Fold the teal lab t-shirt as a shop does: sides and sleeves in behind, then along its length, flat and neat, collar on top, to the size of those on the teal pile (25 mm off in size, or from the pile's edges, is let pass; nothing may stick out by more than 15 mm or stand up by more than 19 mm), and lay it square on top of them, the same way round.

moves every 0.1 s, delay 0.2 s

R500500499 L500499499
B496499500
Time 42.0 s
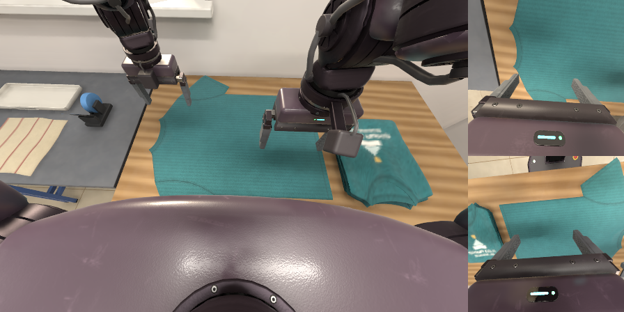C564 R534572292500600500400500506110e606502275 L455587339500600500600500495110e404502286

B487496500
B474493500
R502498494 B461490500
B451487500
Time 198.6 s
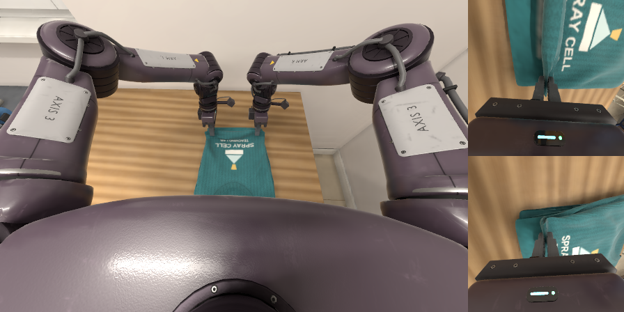C564 R530648351499597476497476403006e566542311 L480648352499597476497476403007e439542317

R501504502 L500503502
hold
L500501499
hold
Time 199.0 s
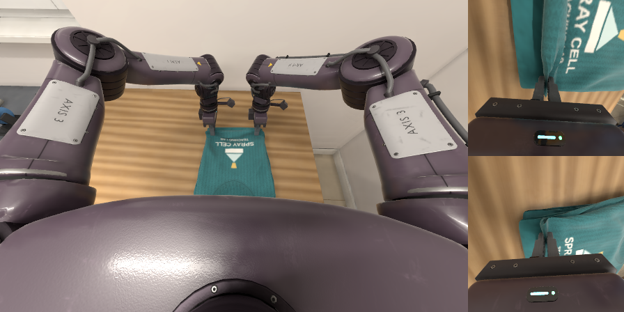C564 R530650353499597477497477403006e564545311 L480651354499597477497477403007e441544317

hold
R501499499 L499498499
R502499499501499500500 L498497499501499500500
R501497499 L498496499
R501495498502500499500 L499494498502500500500
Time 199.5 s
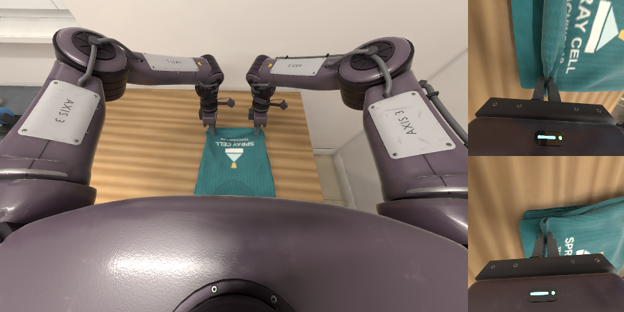C564 R530650353499597477497477403006e565545311 L480651354499597477497477403007e441544317

R501493497 L500493497
R500492496502500500500 L500492497502500500500
R500491497502500500500 L500491497502500500500
R500490497502500500500 L500490497502500500500
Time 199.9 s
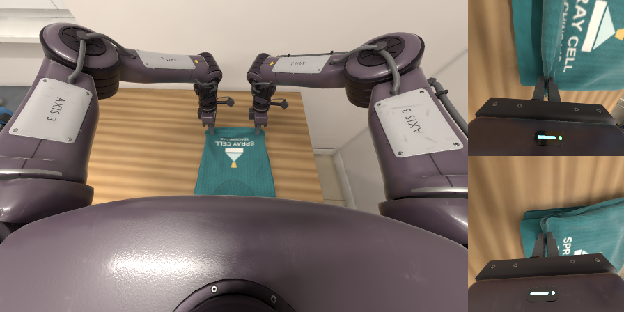C564 R530648352500598479498479402006e567544311 L479649353500598478497478402007e438542317

R500489496502500500500 L499489496502501500500
R500488495503501500500 L499487496503501500500
R500487495503501500500 L500487496
R500487495502500500500 L500486496502500500500
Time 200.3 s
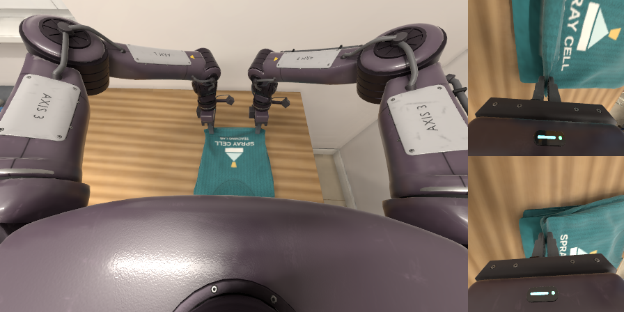C564 R530644351500598481498481402006e570540310 L479645353500598481497481402007e435539316

R500486496502500500500 L500485497503500500500
R500485496502500500500 L499485496
R500484495502500500500 L500485495502500500500
R500484495502500500500 L500484495
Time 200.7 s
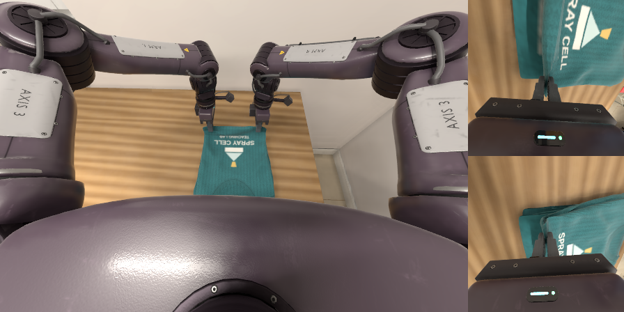C564 R530639350500599485497485401006e574536309 L479639351500599485497485401007e431535315

R500484495502500500500 L500483495502500500500
R500483495502500500500 L500483495502500500500e497489497
R500483494502501500500 L499484495
R500484494 L500484494502500500500
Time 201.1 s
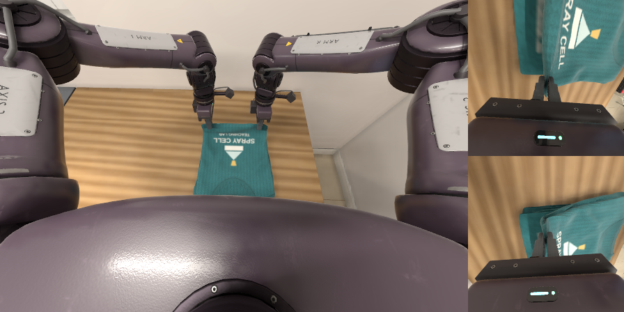C564 R530632348500599488497488401005e578532307 L479632350500599488497488401007e427532313

R500484495502500500500 L500483494
R500483495e502488496 L499483495501500500500
R500483494501500500500 L500483495501500500500
R500483494501500500500 L500483494502501500500
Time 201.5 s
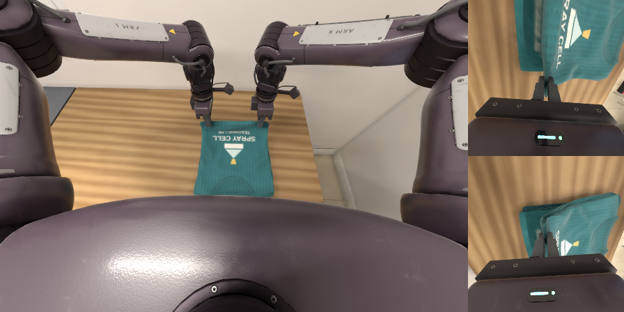C564 R530625346500600491497490401005e581528306 L479625348500599490497490401007e424527312

R500483494502500500500 L500483495
R500483494 L500483495501500500500
R500483495501500500500e499487496 L500483494e499490496
R500483496501500500500e497483495 L499484494501500500500e501485495
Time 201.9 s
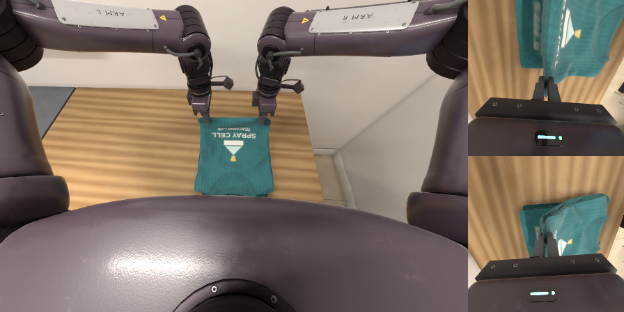C564 R530617344499600493497493400005e584523303 L478617346500600492496492400007e422523310

R500484495e498486495 L499484495502500500500e502483494
R500484494502500500500 L500483495e501486494
R500483495 L500483496501500500500
R501482496 L500483496501500500500
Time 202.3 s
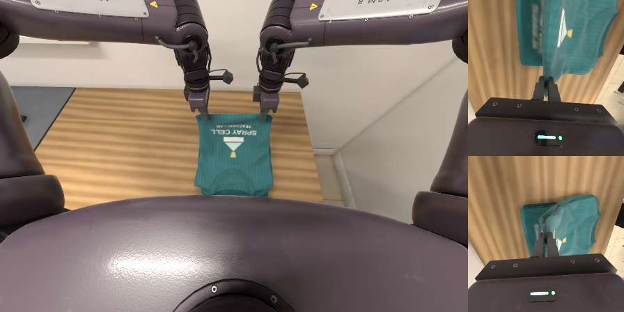C564 R530611343500600494497494400005e584517301 L478611344500600494497494400007e421517307

R500483496501500499500e497488495 L500483496501500500500
R499483496e495483493 L500483496501500500500e502488494
R500483496501500500500e497486493 L500483496e505483492
R501483496 L500483496501500500500
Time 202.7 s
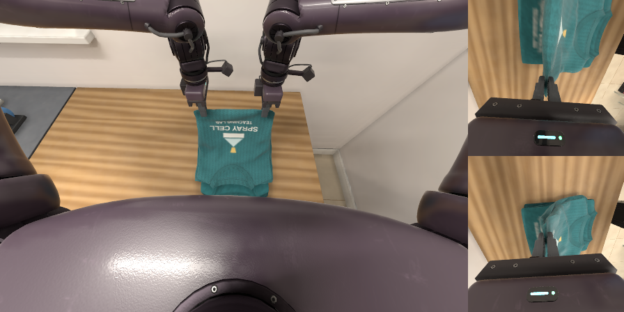C564 R529603341500600496497496400005e585512298 L478603343500600495497495400007e419513304

R501483497501500500500 L501482497
R500483498 L500482498501500500500
R500483498501500500500e496488493 L500483498e504487493
R500482498e494483490 L499482497501500501500e506483491
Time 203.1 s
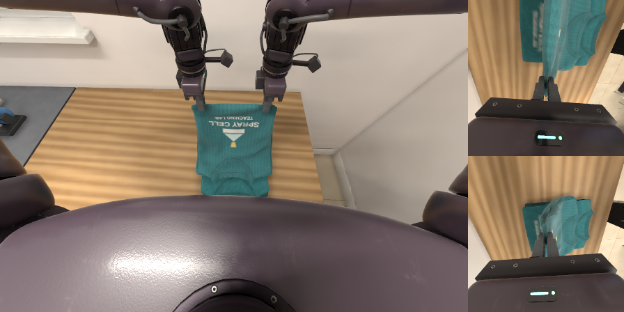C564 R529596340500600497497497400005e585507295 L478596342500600496497496400007e420507301

R500480497502500500500e495486492 L500480497502500501500e505486492
R500480497e497491494 L500480497e502491494
R500481498501500500500e496493495 L500481497501499500500e502493495
R500482499501499500500e495492495 L500481498e502492494
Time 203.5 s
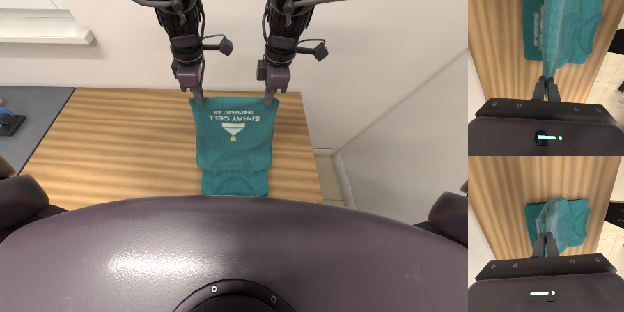C564 R529588340500600498497498400005e584501291 L478588341500600498497498400007e420501297

R500481499e494488492 L499481498e504489492
R500481499501499500500e492486490 L500481497501499500500e506486489
R499481499e492489492 L500482497e506488490
R500482498501499500500e493492495 L499483497501499500500
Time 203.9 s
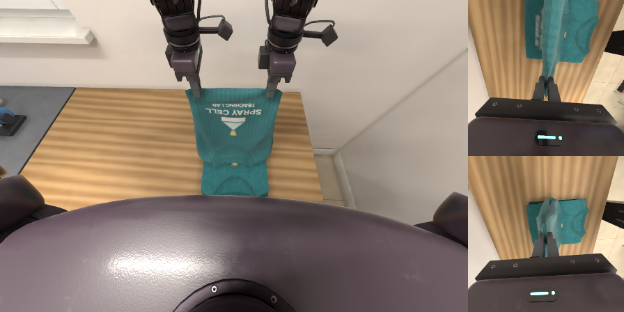C564 R529580339500600499498499400005e583496287 L478580341500600499498499400007e421497293

R500484499 L500484497
R500486500501499500500 L500485497500499500500e505492493
R499486500501498500500 L500486498500498500500e507490492
R499487500500498500500 L500487497501498500500e506491493
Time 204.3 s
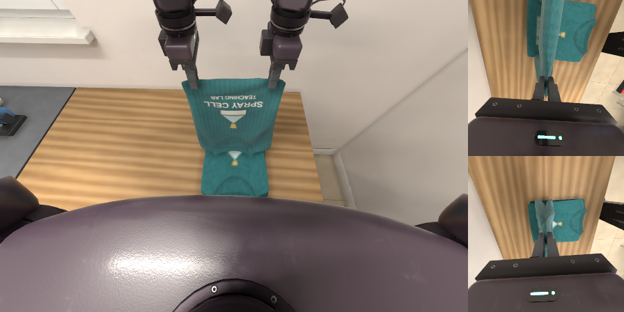C564 R529572340500600500499500400005e581492284 L478572340500600500500500400007e422493289

R499489503500496500500 L498489495501496500500e503495494
R498489507501492500500 L498490493500493500500
R495490511501489499500 L497490492500489500500
R493491515500486499500 L497490490500485500500
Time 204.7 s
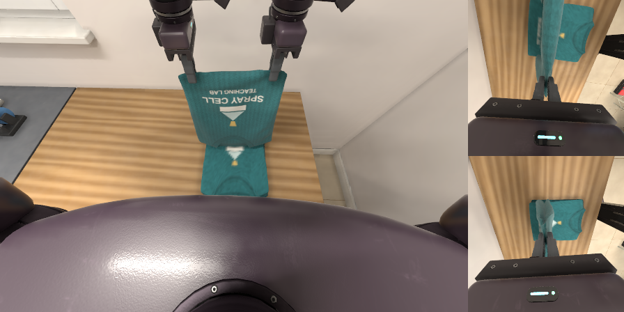C564 R529567341500600500504500400005e578490282 L477567339500600501504500400007e423489285

R491492517500483500500 L497492488500483500500e498496494
R491493518501483500500 L498494489500483500500e500494492
R491496516501484500500 L500496489500484500500e500496495
R491498514501485500500 L501498490500485500500
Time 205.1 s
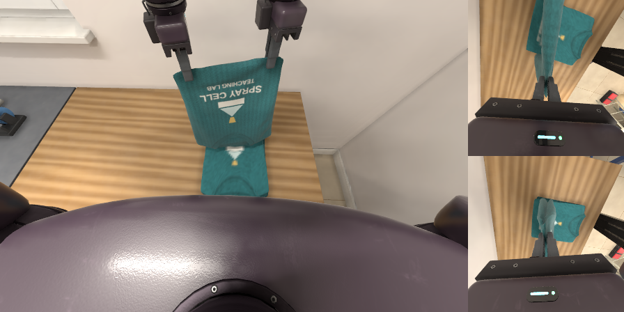C564 R526563348500600500525500403005e570488283 L476563335500600500524500403007e421488282

R491499513501486500500 L501499492500486500500
R491500513500486500500 L501500492500486500500
R491500513500487500500 L502499493500487500500
R490499511501488500500 L502499493500488500500e503498498
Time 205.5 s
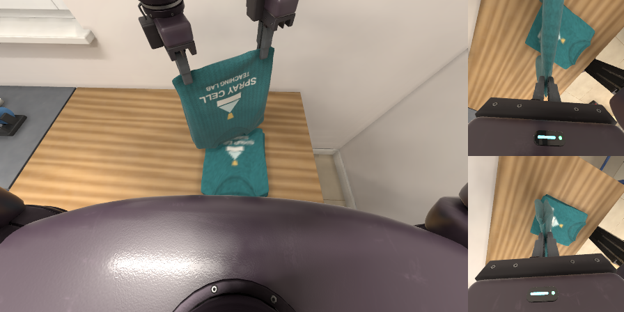C564 R522562355500600501546501411005e560489285 L476562332500600500546500411007e419487280

R490499510501489500500 L503499494500488500500e505495495
R491499509500489500500 L504499494500489500500e504497498
R492499508500489500500 L503499494500490500500
R492499507500490500500 L503499496500491500500
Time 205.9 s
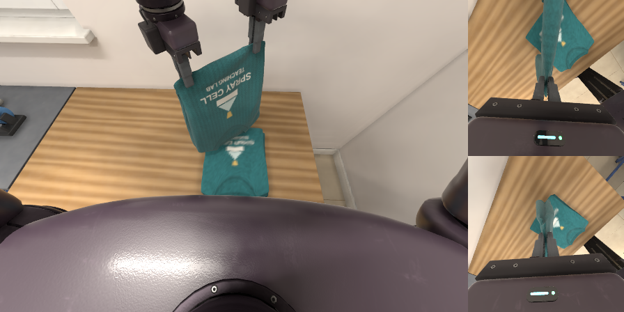C564 R517562361500600501562500421005e552491287 L477562329500600501562500422007e419486279

R493499506500492500500 L503499497500492500500
R494499505501493500500 L503499497500492500500
R495500504501494500500 L503499496500493500500
R496500503500495501500 L503499497500495500500
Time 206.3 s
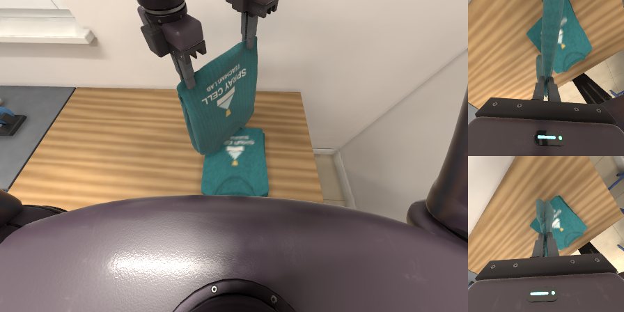C564 R513562365500600500573500431005e545494288 L478562328500600501573500431007e419487279

R498499501500496501500 L502500498500496500500
R499499501500497500500 L502500498
L502499498500499500500
hold
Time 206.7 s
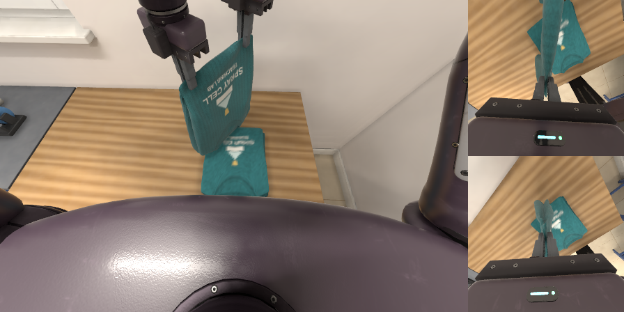C564 R511562367500600500578500437005e542495289 L479562328500600500578500438007e418487280

hold
hold
hold
R502499498
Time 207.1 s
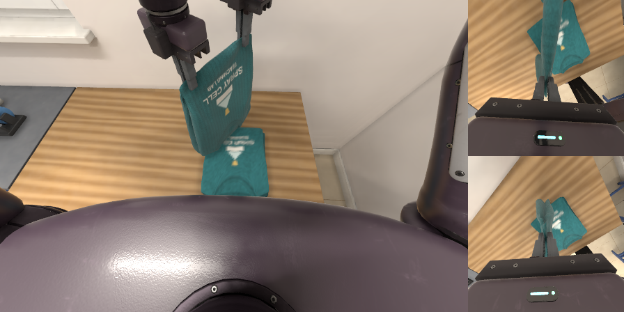C564 R510562367500600500579500438005e541496289 L479562327500600500579500438007e418487280

R503499497 L502499498
hold
hold
hold
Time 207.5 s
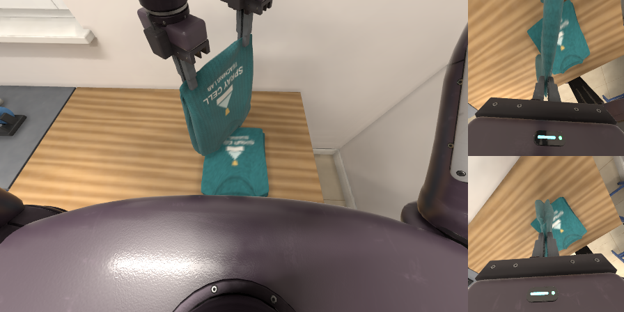C564 R511562367500600500578500438005e542495289 L479562327501600500579500438007e419487280

L501499499
hold
B501502501
B502508505
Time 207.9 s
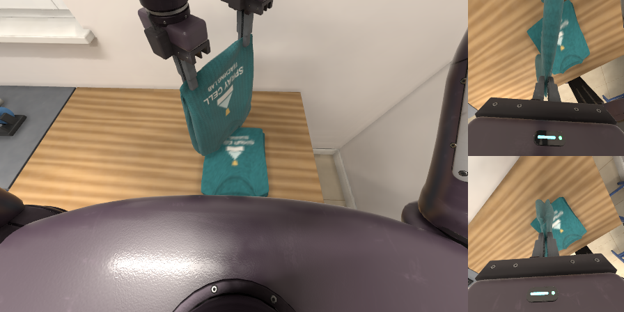C564 R511562367500600500578500438005e542495289 L479562327500600500579500438007e419487280

B504515509
B507521513
B509527516
B510532520
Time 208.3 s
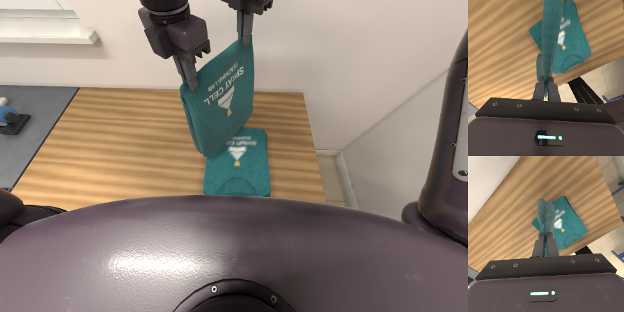C564 R511562367500600500578501438005e540495289 L479562327500600500579500438007e417487280

B511537523
B512542525
B514547528
B515550531
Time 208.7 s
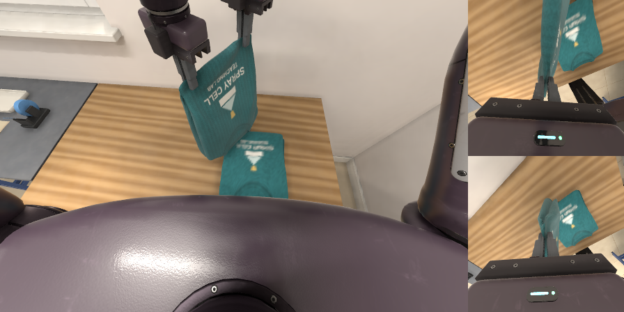C564 R511562367500600500578500438005e541495289 L479562327500600500579500438007e418487280

B516554533
B516557534
B517559536
B517561537
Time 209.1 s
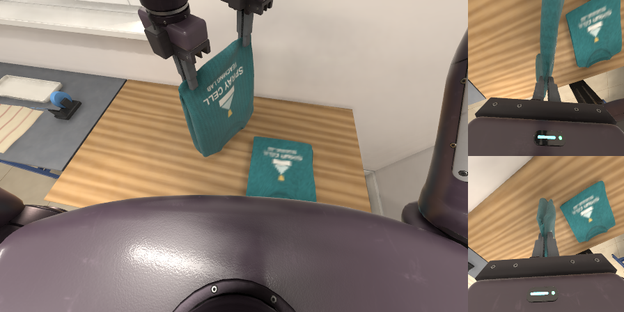C564 R511562367500600500578500438005e541495289 L479562327500600500579500438007e418487280

B518562538
R500499498 B518562538
B518563538
B517562538
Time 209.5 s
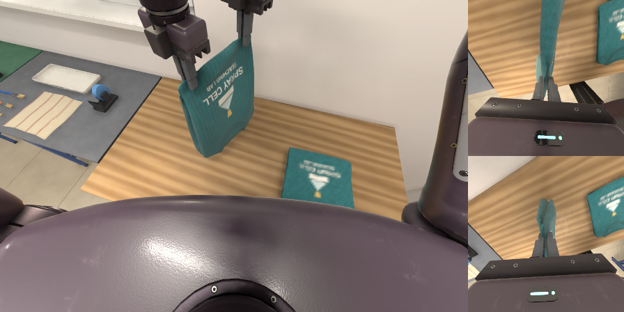C564 R511562367500600500578500438005e542495289 L479562327500600500579500438007e418487279

B517560537
B517558535
B516556534
B515553533
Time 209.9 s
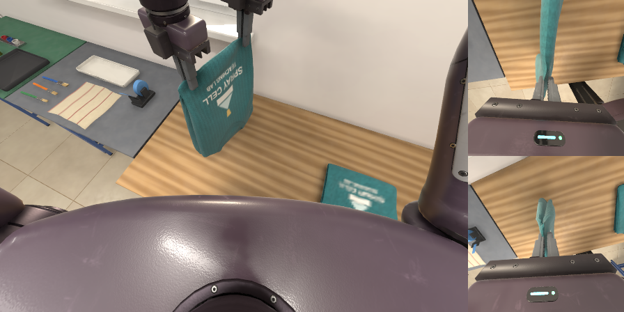C564 R511562367500600500578500438005e542495288 L479562327501600500579500438007e419487279

B515549530
B514545527
B512541525
B511536522
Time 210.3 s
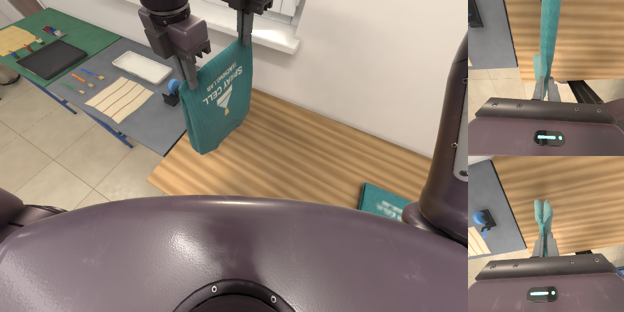C564 R511562367500600500578500438005e539495290 L479562327501600500579500438007e416487280

B509531519
B508525515
B506519511
B504513508
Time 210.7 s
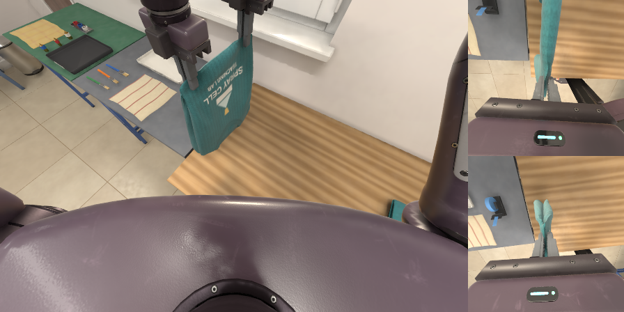C564 R511562367500600500578500438005e543495288 L480562327501600500579500438007e420487279

B502507505
hold
hold
hold
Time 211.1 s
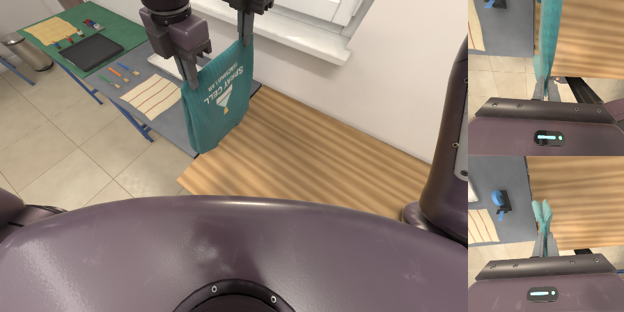C564 R512562367500600500578500438005e543495288 L480562327501600500579500438007e420487279

hold
hold
hold
hold
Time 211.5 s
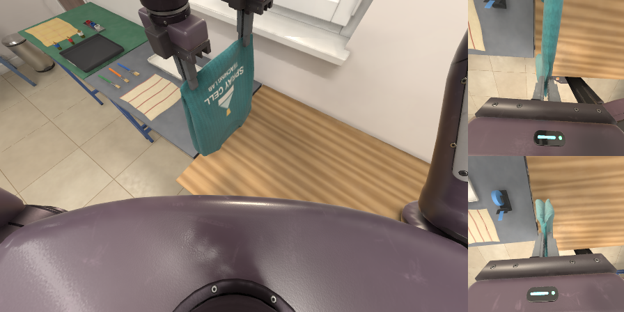C564 R511562367500600500578500438005e541495289 L479562327500600500579500438007e418487280

hold
hold
hold
hold
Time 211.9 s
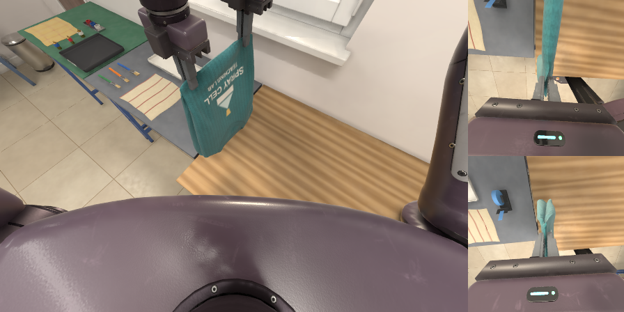C564 R511562367500600500578500438005e542495289 L479562327501600500579500438007e419487280

hold
hold
hold
hold
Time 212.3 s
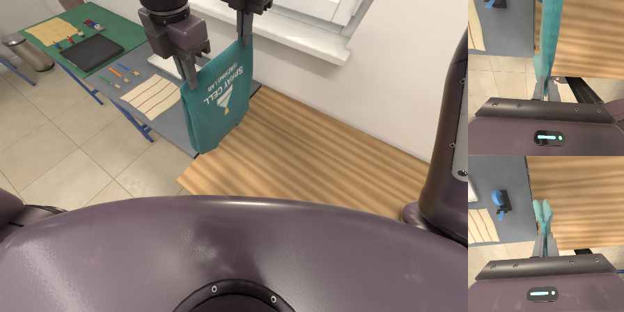C564 R511562367500600500578500438005e542495289 L479562327500600500579500438007e419487280

hold
hold
hold
hold
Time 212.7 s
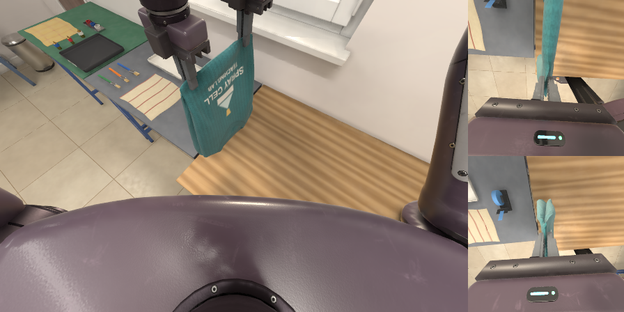C564 R511562367500600500578500438005e542495289 L479562327500600500579500438007e419487280

hold
hold
hold
hold
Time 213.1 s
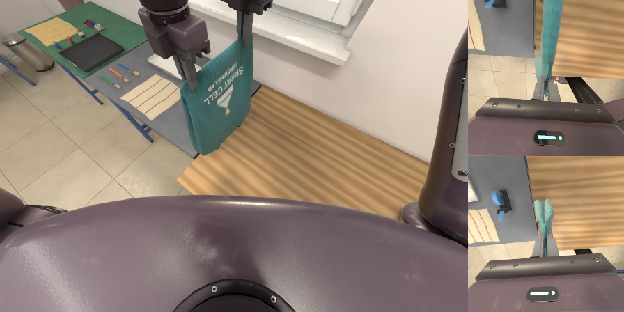C564 R511562367500600500578500438005e542495289 L479562327500600500579500438007e419487280

hold
hold
hold
hold
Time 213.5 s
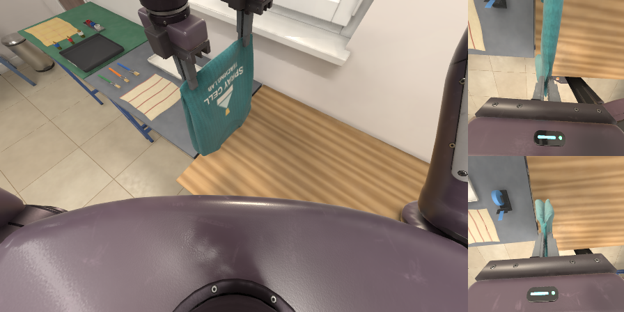C564 R511562367500600500578500438005e542495289 L479562327500600500579500438007e419487280

hold
hold
hold
hold
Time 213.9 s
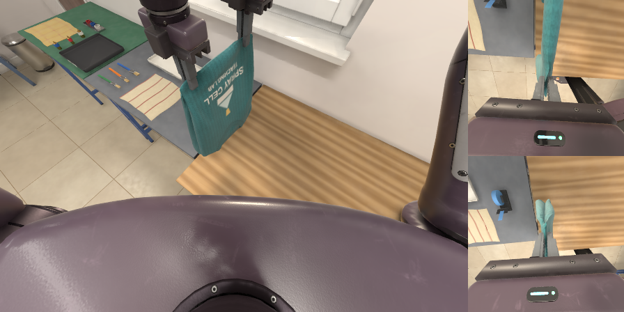C564 R511562367500600500578500438005e542495289 L479562327500600500579500438007e419487280

hold
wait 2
R501502498500500500500 L501501498
R501505498 L501504498
R500507498 L500507497
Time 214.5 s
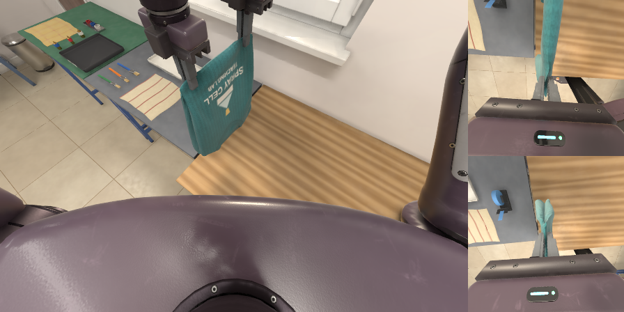C564 R511562367500600500578500438005e542495289 L479562327500600500579500438007e419487280

R500509498 L500509497
R500512498500499500500 L501511497
R500514497 L501513497500499501500
R499515497500498500500 L501515496500498501500
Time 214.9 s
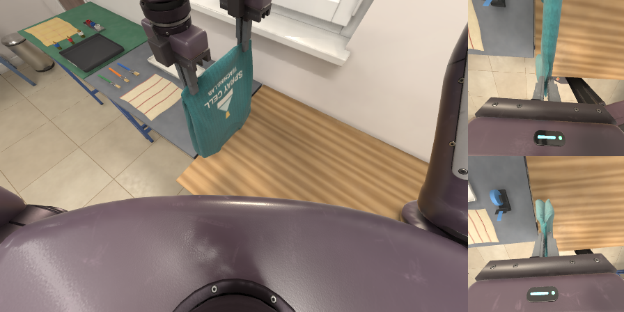C564 R510566367500600500578500438005e542496290 L479566327500600500579500438007e417488281

R500516497 L501517495
R500519496 L500518496
R500519495 L501519496500499500500
R503519493500499501500 L504520493e500506507
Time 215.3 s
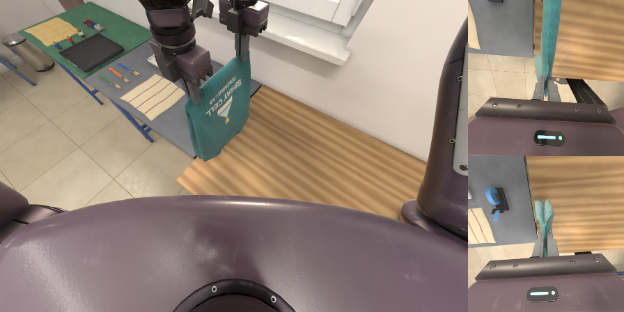C564 R510573366500600500579500439005e544498292 L479573326500600500580501439007e416491284

R507519491e516508510 L506520490e502505507
R511519489 L510518489
R513519488 L513517488
R514518488 L514518488
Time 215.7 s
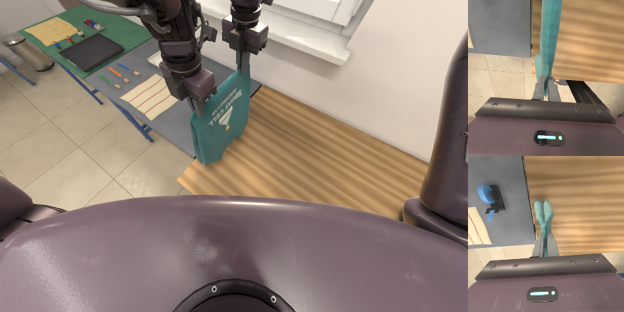C564 R511582364500600500580500440005e551500295 L480583323500600500580500440007e416494287

R514517488 L514517488
R514517488 L515517488
R515517488 L515517488
R515516488 L515517488
